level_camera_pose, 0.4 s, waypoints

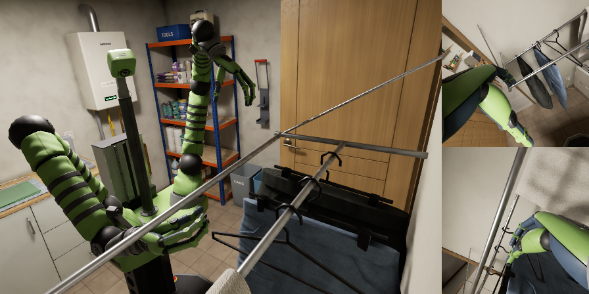R -79 364 495, 89 -24 38, 38 -3 -92, 26, tips 15 21 147, 23 61 143, 6 61 144. L 21 181 881, 0 100 0, -80 0 60, 118, tips 15 27 141, 23 -110 144, 6 -110 144. Camera 1723, -3 37 93, 100 8 0
R480591374589476538538497408026t500500500i500500500m500500500 L505545470500600500420500560118t500500500i500500500m500500500

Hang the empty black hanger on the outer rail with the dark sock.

R516592348585460533536500407025
